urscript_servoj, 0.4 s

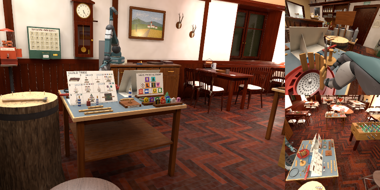R joints 95 39 134 -42 47, 50 -495 941, 41 -38 -83, -66 -75 2, 19, tips 15 23 125, 15 71 126, 7 43 74. Torso joints 724. Base. Camera 722 -2749 1311, -10 96 -25, 99 11 5
servoj([1.6614, 0.6752, 2.3383, -0.7392, 0.8227])
rq_move(205)
set_thumb([0.015, 0.023, 0.125])
set_index([0.015, 0.071, 0.126])
set_middle([0.007, 0.043, 0.074])
set_torso([0.724])
set_base([0.000, 0.000, 0.0000])

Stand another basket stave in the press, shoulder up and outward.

servoj([1.5842, 0.5082, 2.4176, -0.6172, 0.7339])
rq_move(206)
set_index([0.015, 0.070, 0.126])
set_base([0.000, 0.000, -0.0001])
